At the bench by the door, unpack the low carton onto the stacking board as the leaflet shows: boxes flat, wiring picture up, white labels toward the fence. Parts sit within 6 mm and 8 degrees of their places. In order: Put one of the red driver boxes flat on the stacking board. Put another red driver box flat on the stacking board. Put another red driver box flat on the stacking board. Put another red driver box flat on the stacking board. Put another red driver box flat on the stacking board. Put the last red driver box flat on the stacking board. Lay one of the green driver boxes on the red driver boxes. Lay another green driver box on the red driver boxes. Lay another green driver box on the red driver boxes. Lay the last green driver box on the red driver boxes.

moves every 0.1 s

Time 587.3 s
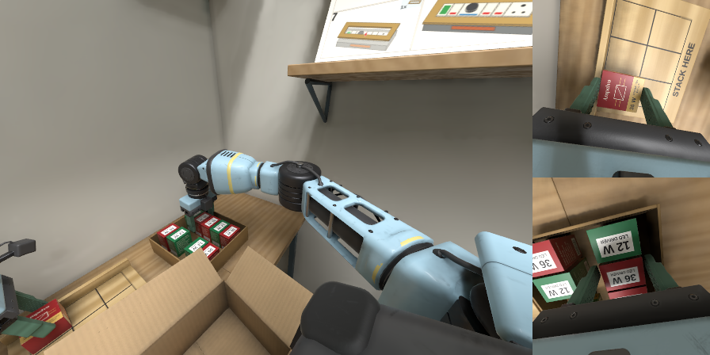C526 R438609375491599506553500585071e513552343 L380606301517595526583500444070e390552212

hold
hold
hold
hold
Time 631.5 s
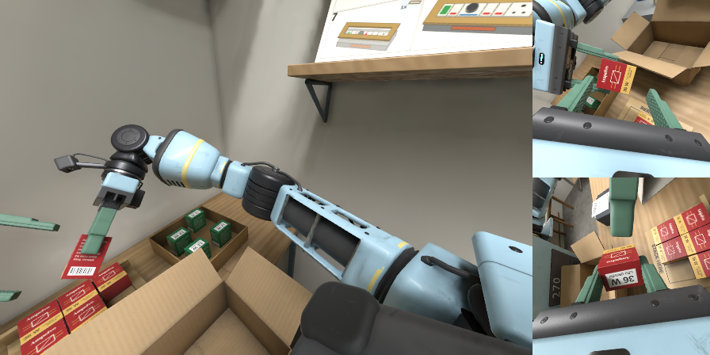C526 R417564305491562422428550548054e495550332 L406558298586544525492561421084e392550216

R498498498 L500496499501504498500
L501499500
L500501500500500500500
hold
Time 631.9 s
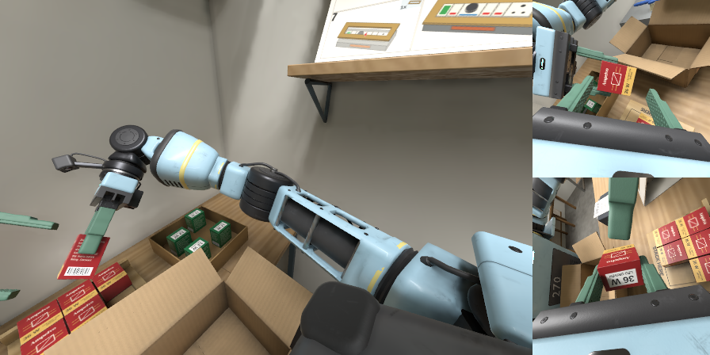C526 R417564305491561422427550547054e494550332 L406558298587543523491561422084e394549219

L501500501
L509502505
L518504509
L521507509
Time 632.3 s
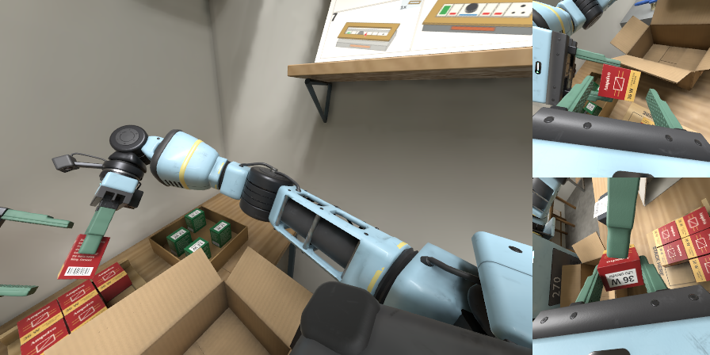C526 R417564305491561422427550547054e494550332 L411559301587543523491561421084e394550219

L519507507500499501500
L514505504
L508503502
L503502501e499498499
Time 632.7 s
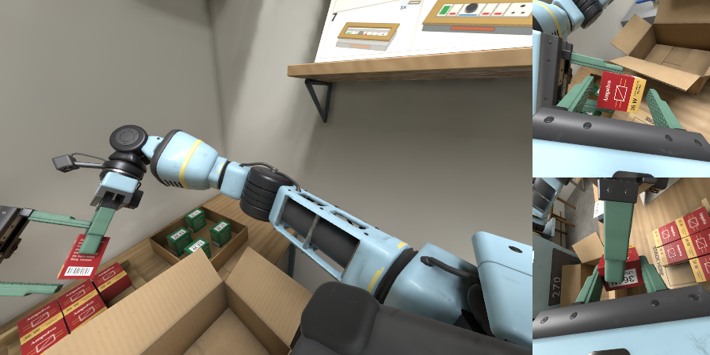C526 R417564305491561422427550547054e494550332 L416561302587544524491561421084e393552218

hold
hold
L500500500500500500470
hold
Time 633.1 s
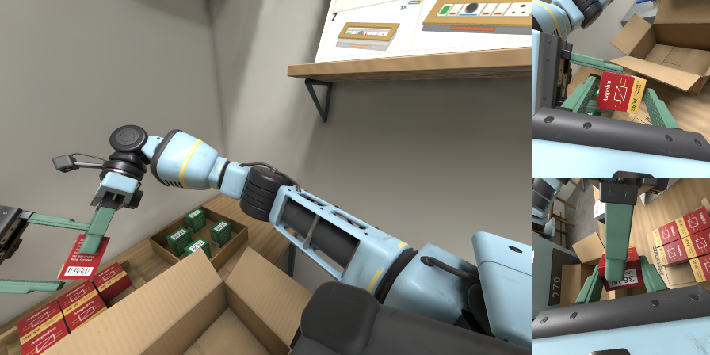C526 R417564305491561422427550547054e494550332 L416561302587544524491561421077e393552217

hold
hold
R500500499500500500517 L500500500
hold
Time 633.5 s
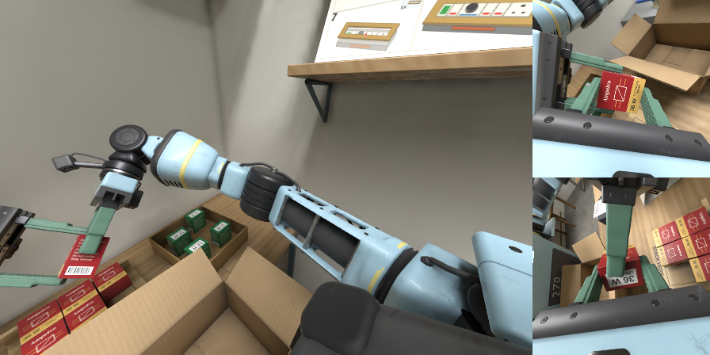C526 R417564305491562422427550547064e494550332 L416561302587544524491561421062e393552217

hold
hold
R500498502 L499499499
R502492511 L491492495
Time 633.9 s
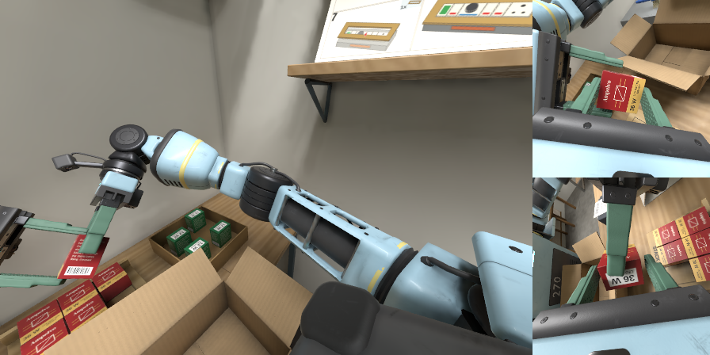C526 R417563305491561422427550547071e494550331 L416561302587544523491561421062e393552217

R504487520501501499500 L483487491500499500500
R509492523503505497500 L484493492496495501500
R515502521506510496500 L489505496492490503500
R520510520507514495500 L494514500491487504500
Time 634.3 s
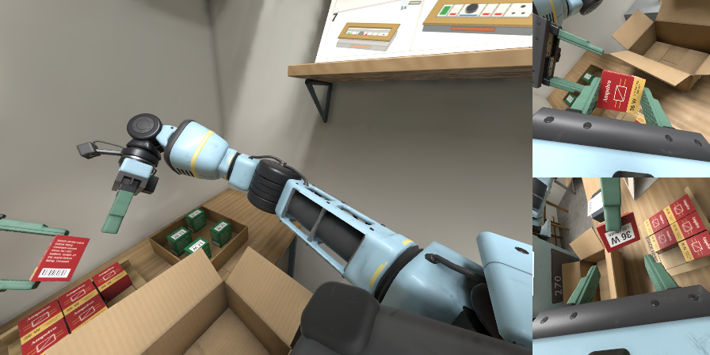C526 R422561315486567427435549557071e498548334 L410560299583548529497555416062e391549214

R522514519508515494500e537502523 L496517502490486504500
R521515517508515493500 L496520502489485504500
R521515517508515493500 L496519501489485504500
R522515517508515494500 L495519501490486505500
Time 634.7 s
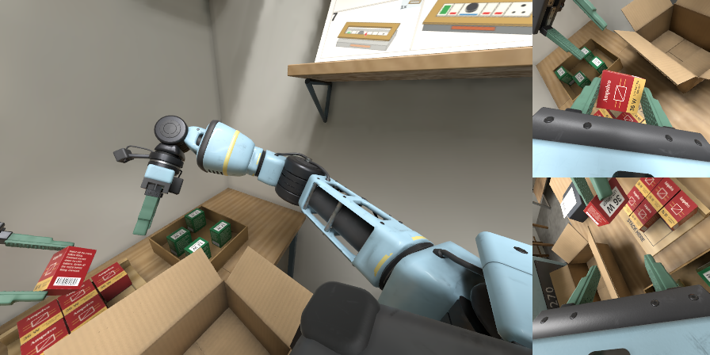C526 R431568322478577439455547576071e514549343 L408568300572558537514541410062e387550207

R522515518508515494500 L496519501490486505500
R522515518508515493500 L497518502489485504500
R521515518508515493500 L496518501489485504500e497490492
R516514518509515494500e522495505 L497518502490486505500
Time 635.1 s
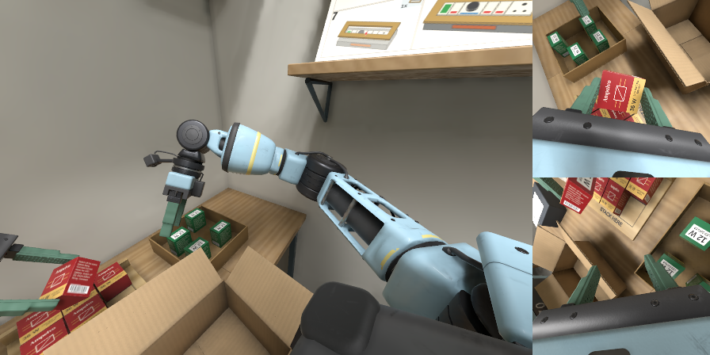C526 R441574329474585455479541589071e527549347 L407576301560569541531527409062e385547203

R511514518509515494500e516493503 L498517504490486505500
R505513518508515493500 L500515506489486504500
R500516518507515493500 L502515507489485504500
R492513519508515493500 L504512509490485505500
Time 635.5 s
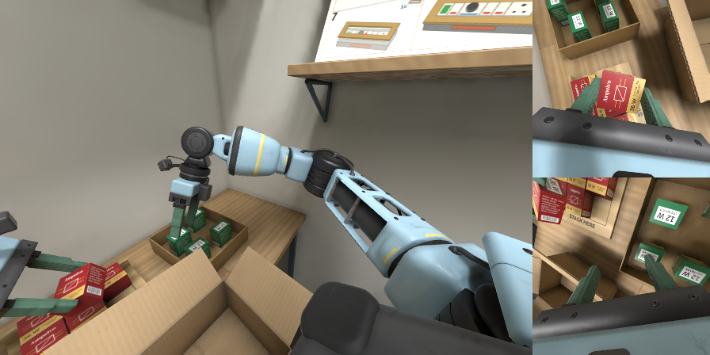C526 R442581337474592471503531595071e531547348 L407583304546579541550516415062e386543204

R486513519508515493500 L505511510490485505500
R482513518508515493500 L505511510489486504500
R481514518508515493500 L506510511489486504500
R481514519509515493500 L506510511489485505500
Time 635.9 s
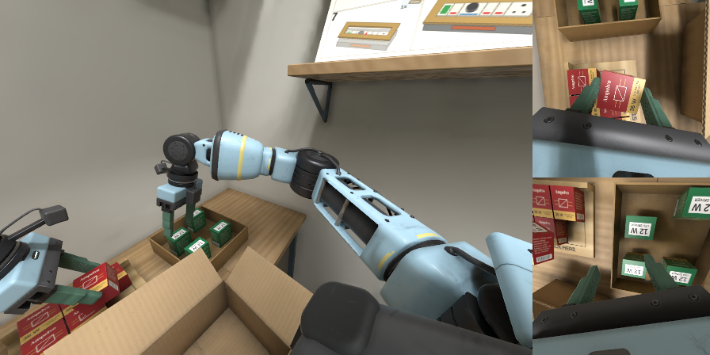C526 R434587345481597487527518594071e522546346 L409588308532588536566506425062e390537210

R481513519509515493500 L506510511490485505500
R481512518508515494500e471493488 L506510511490485504500
R482512517508514494500 L506510510490486504500
R486509513506511495500 L505507508493490503500
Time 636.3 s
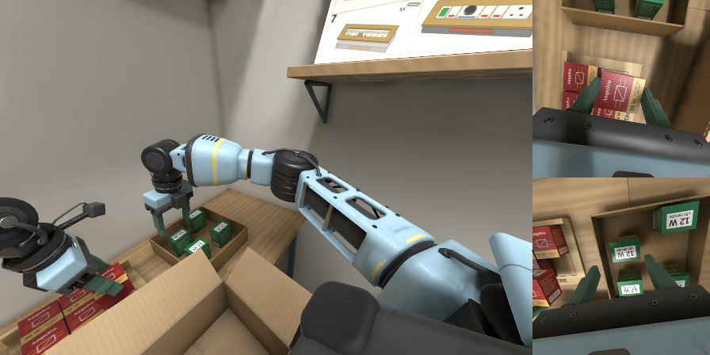C526 R426593353489599502548503588071e509544341 L412593313520594528580501441062e397533220

R491507508504507497500 L503505505495493502500
R496503504503504499500
L501500500499499501500
hold
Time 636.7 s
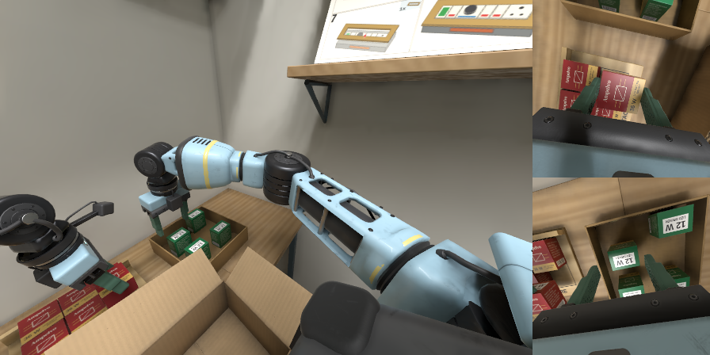C526 R425594355492599506553500585071e505544338 L412593314517595526583500444062e400533223

hold
R501514503499500500497 L501513501
R501527505 L501526501501500499500
R501532504 L501531501
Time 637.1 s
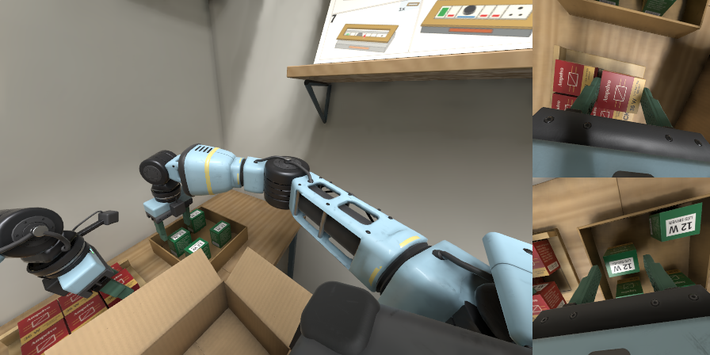C526 R425601356492600505553500585068e505547339 L413600314518595526583500444062e399536224

R500528501 L500525500
R500521499 L501518499
R500514499 L500511499
R500507500
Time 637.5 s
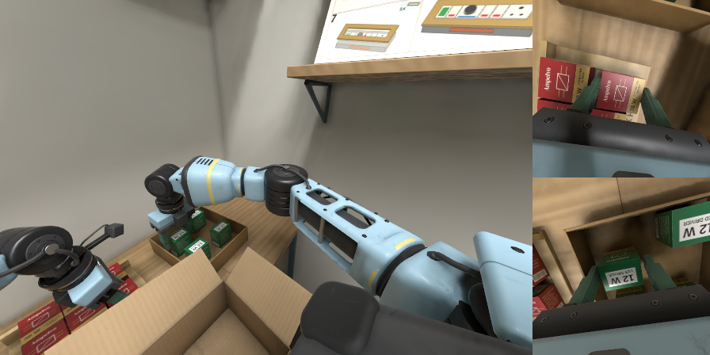C526 R425610356492600505553500585068e505552339 L413607314518595526583500444062e399540224

hold
hold
R500499500500500501477 L500500500500500500510
L500500500500500500507
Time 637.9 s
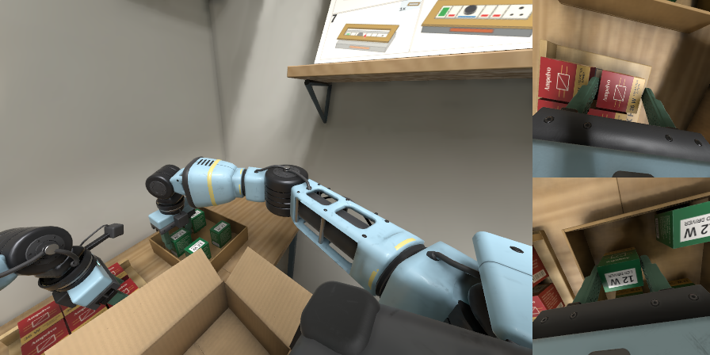C526 R425610356491599505553501585055e506553339 L412607314518595526583500444072e399540224

hold
hold
R500499500
R500493500 L502498501503500504500
R500484500 L502495502506500509500
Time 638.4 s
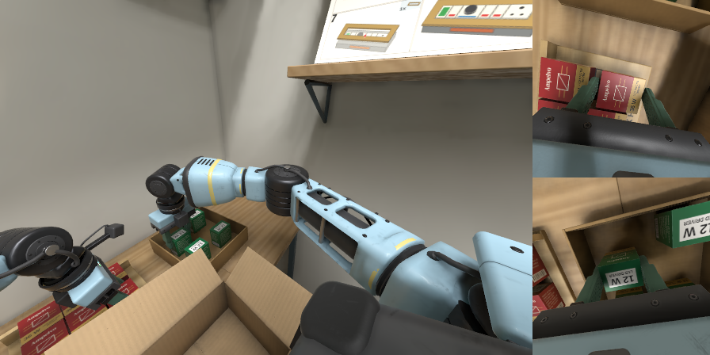C526 R425609356491599505553501585054e506552339 L413607314516595528583503445069e399539224

R500471500e499482499 L501493502508500512500
R501461499 L499494501508500512500
R502456499499498500500 L495496503505500508500
R504460500498496501500 L491499506
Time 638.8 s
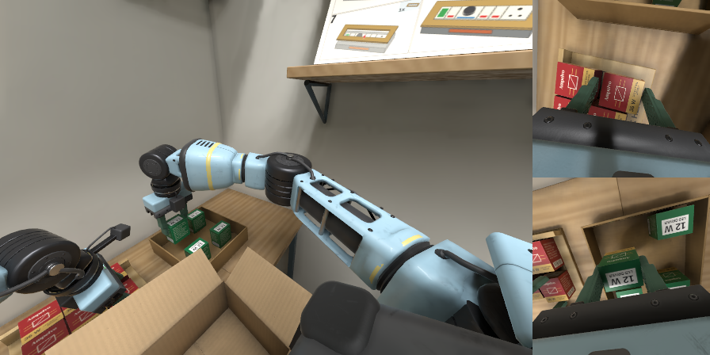C526 R426594356490599504552501586054e506545339 L412605315501593537581521446069e399532222

R508466501495493504500 L492500506
R513473500492490506500 L496498504
R516476500491489507500 L500487501e502492499
R516476500490488507500 L502475498501501500515e501484494
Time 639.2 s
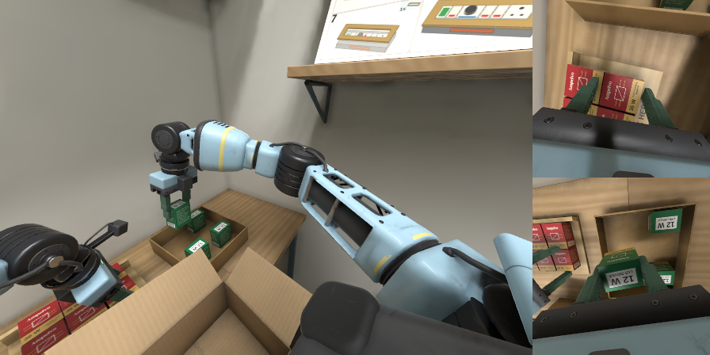C526 R431580356482598493539514591054e513541342 L410603317501593537581521446069e400532222

R515476499490488506500e517495506 L502472495504506498500
R515476499491488506500 L500475494506511496500
R514476498491488507500 L498480494508515495500
R513477497491488507500 L498482495509516495500
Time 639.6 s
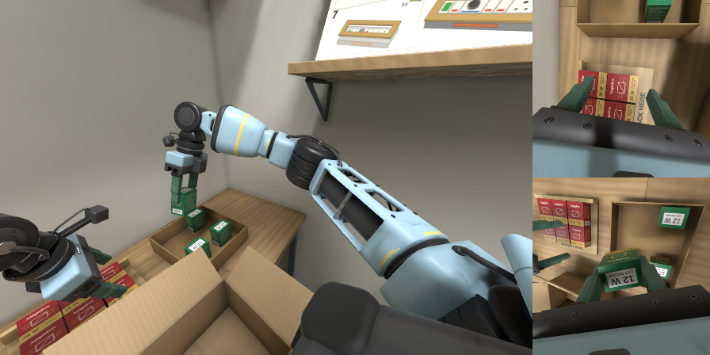C526 R437570355476595478522528593054e520539344 L411591315508590543575523438084e395529215

R510481495491488507500 L499484494509516495500
R506484490491488507500 L499483494509517495500
R501488485492487507500 L498484494508517495500
R497491481492487507500 L498484493508516495500
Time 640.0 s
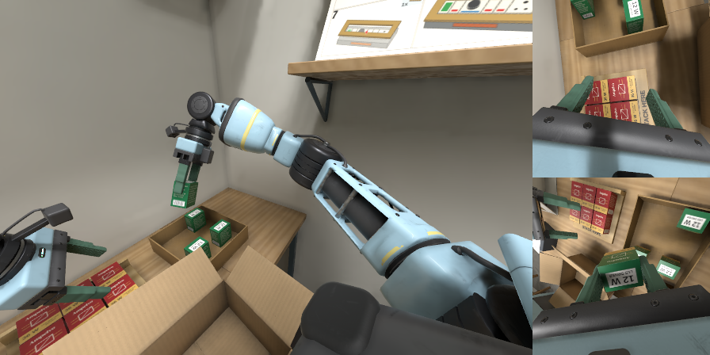C526 R440561351471587459499542591054e522540345 L410583312528581551558528423084e389536207

R491495476493487508500 L498483493509516495500
R487499472493487508500 L498483493509517495500
R484501469493487508500e490508497 L499483493509517494500
R483502468494487508500e489509496 L498484492509517494500
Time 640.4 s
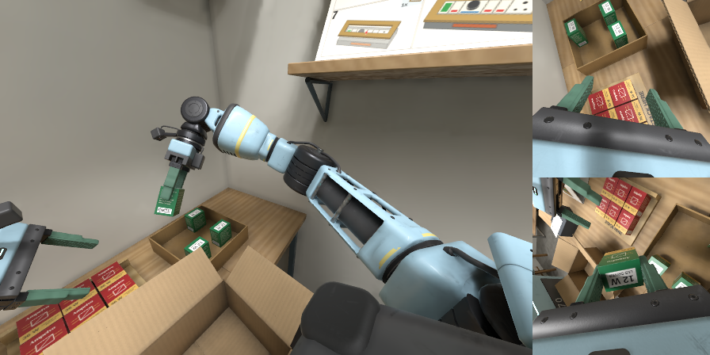C526 R435561340471578445476550583054e518544344 L409576309547572552540535415084e386543203

R483502467494487508500e485508496 L498483492509516495500
R483504467493487508500 L499484492508516495500
R483502468493487508500 L499483492508517495500
R483501467494487508500 L498482492509517495500
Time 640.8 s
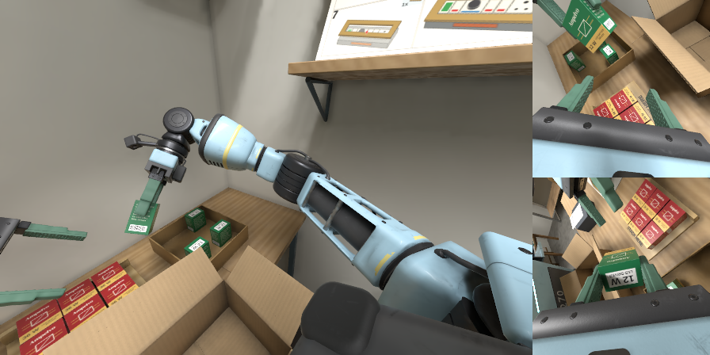C526 R429561327473570434457553573054e511548342 L409569305562562547524543413084e386547204

R484503467494487508500 L498484491509516495500
R484503467494487509500 L498483490509516495500
R484503468494487508500e479509487 L498483491509517495500
R485502471494488508500e479506487 L498484491508517495500
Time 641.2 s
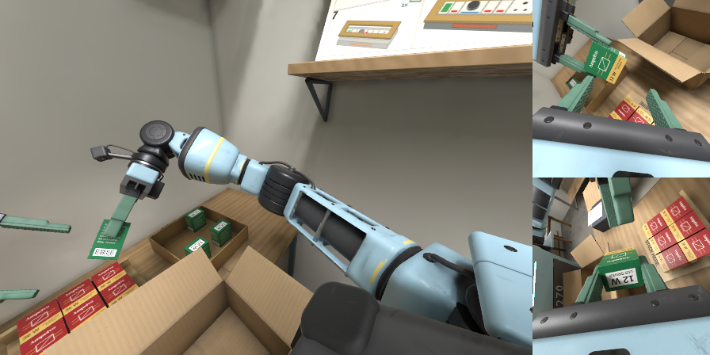C526 R421563311480560422435552556054e502553337 L407561301578550536504555417084e388550209

R489501478495491506500e485504490 L497488493506516495500
R493502486497494503500 L497494494505514495500
R497500493499497502500 L499496497503509497500
hold
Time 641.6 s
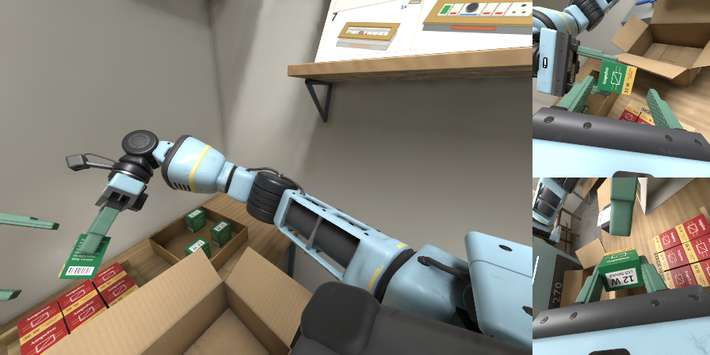C526 R417563305485555418427550547054e497554334 L406558298587542524491562422084e393549218

hold
hold
L509502505
L519504509
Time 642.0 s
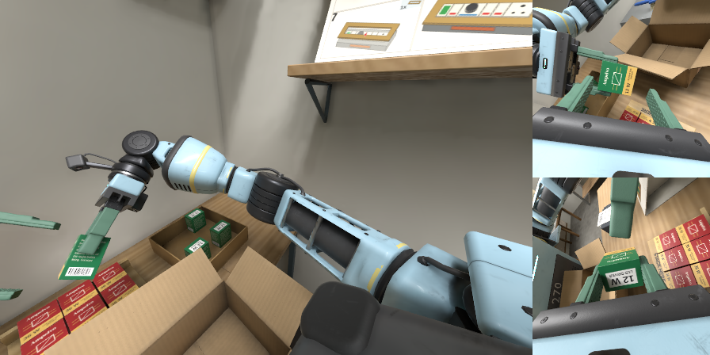C526 R417563305484555418427549547054e498555334 L407558299587543524491562422084e394549218

L523506509500499501500
L519507506
L513506504
L508504503
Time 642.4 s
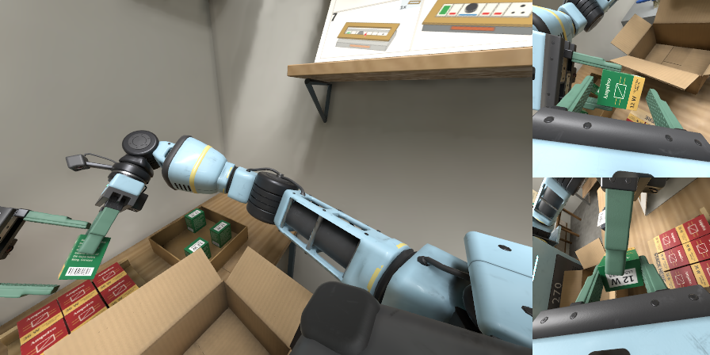C526 R417563305484555418427549547054e497555334 L416561302587543524491561422084e393552217

hold
hold
L500500500500500500470
hold
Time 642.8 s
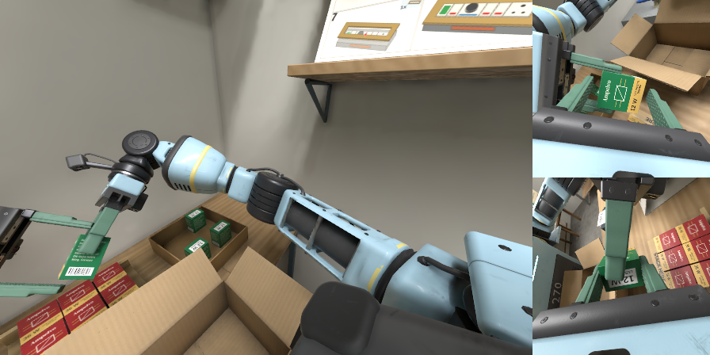C526 R417563305484555418427549547054e497555334 L416561302587543524491561422083e393552217

hold
hold
hold
hold
R500500500500500500518
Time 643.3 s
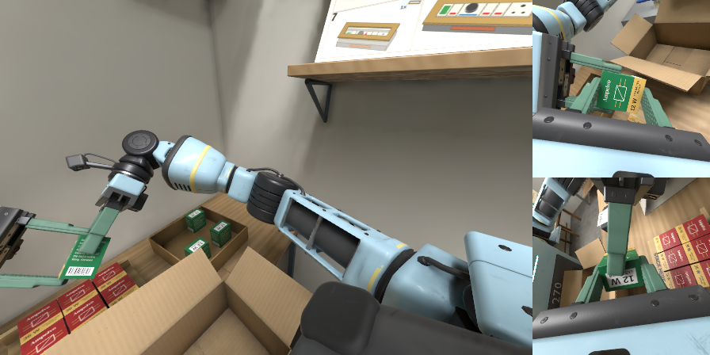C526 R417563305484555418427549547054e497555334 L417561302587543524491561422063e393552217

hold
hold
hold
R500499502 L499498499500500500490
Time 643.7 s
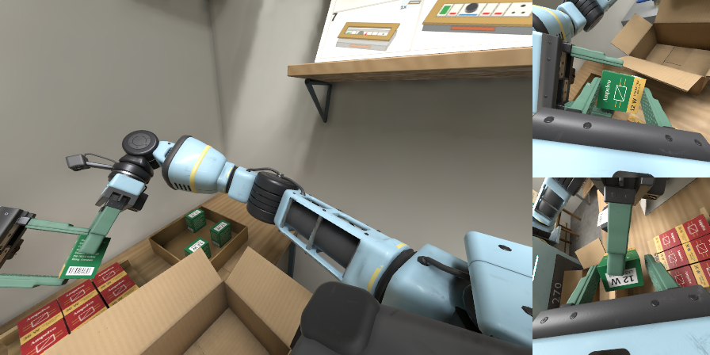C526 R417563305484555418427549547072e497555334 L417561302587543524491561422062e393552217

R501492511 L491492494
R503486520500501499500 L483486491499499500500
R507492524503506497500 L481490493496494501500
R511503525506510494500 L484499498493490503500
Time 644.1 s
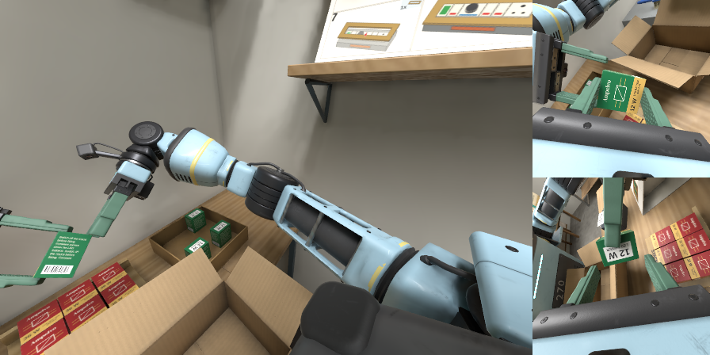C526 R418560312483556419429550550072e498551335 L411558300586545526494559420062e392550215

R514511525508513493500 L487507502491487504500e492492489
R514513523508514493500e528499516 L489510504489486504500
R514515522508515492500e528499514 L489511504489485504500
R514514522508515492500e526498512 L488511505490485504500
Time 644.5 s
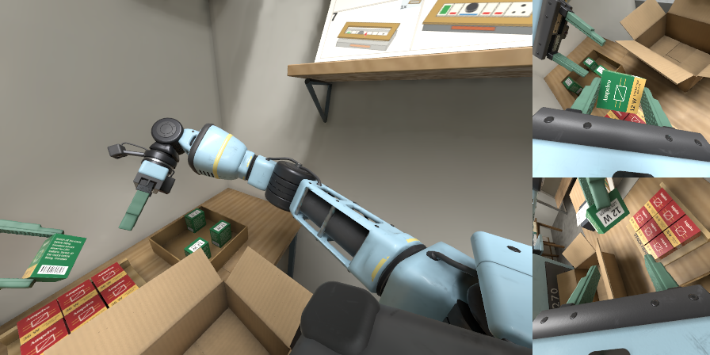C526 R424565322474568431448550569072e509551341 L406561301576554535508546412062e389547210

R515517522508515492500e524497512 L489512505490486504500
R515515523508515492500e522496510 L489511504489486504500
R515514522508514492500 L489510504489485505500
R515514522509514492500 L489510504490485505500
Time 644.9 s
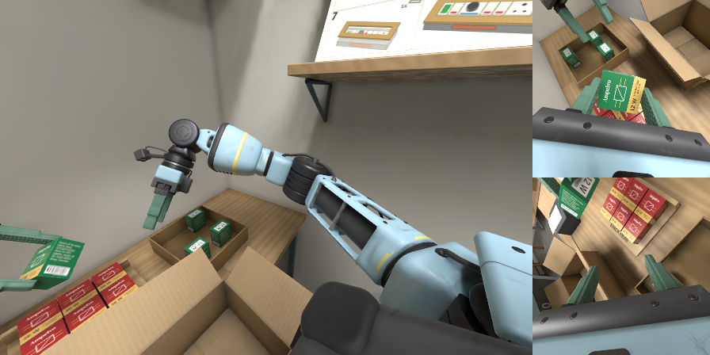C526 R431572331470578446470546584072e519550345 L401566303564564541525533409062e388544208

R516516522509515492500 L489512503489485504500
R516514523508515492500 L488512503489486504500
R516514523508515492500 L488511503490486505500
R516514523508515492500 L489511503489485504500
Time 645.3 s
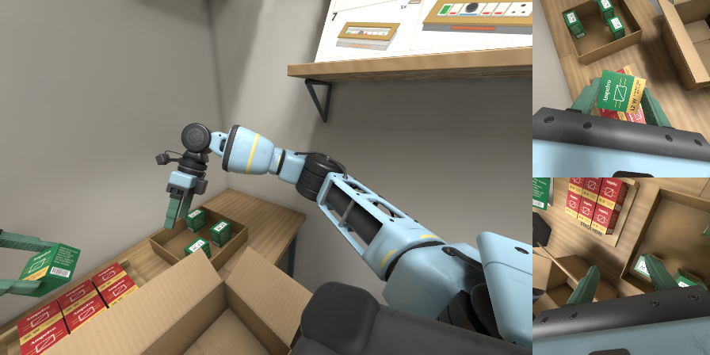C526 R438578341470588463496537593072e527549347 L396571305551575542543521412062e388540207

R516514522509514492500 L489511503489485504500
R516514522509514492500e512494502 L489510503489486505500
R517514522508515492500e510494502 L488511503490486505500
R518514523508515492500e511496501 L488510502490485504500
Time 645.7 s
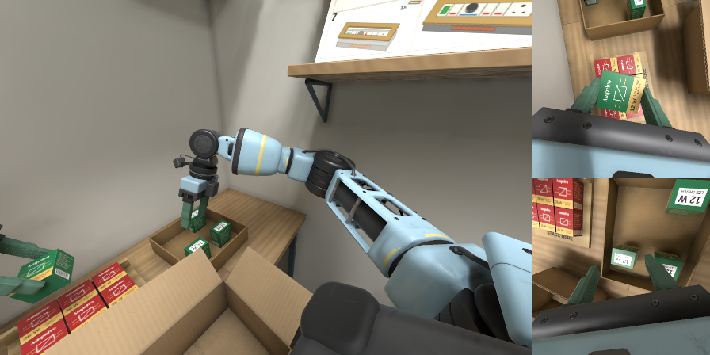C526 R445584350475595481520524595072e533547348 L391576306537584539561510421062e390537210

R518514523508515492500 L489511502489485504500
R517513522508514492500 L489510502489486505500
R518515521508514491500 L489513501489486505500
R516511521508514492500 L489508502490486504500
